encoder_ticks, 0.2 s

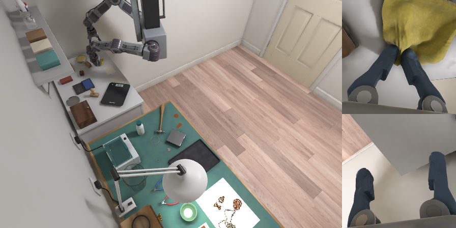R joints 140 10 20 86 34 -52 -111, 458 -216 194, 0 0 -100, 100 3 0, 72. L joints 101 -24 33 36 28 -56 -91, 482 -76 75, -2 -25 -97, -100 8 0, 2. Torso joints 485. Base. Camera 214 1382 1182, -15 -57 -81, -97 26 -1
3638,2165,2275,3028,2436,1458,789,72,3197,1777,2429,2460,2368,1414,1015,2,485,0,0,2048

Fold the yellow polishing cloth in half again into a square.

3639,2165,2276,3030,2436,1458,789,72,3197,1778,2430,2464,2368,1414,1015,5,485,0,0,2048
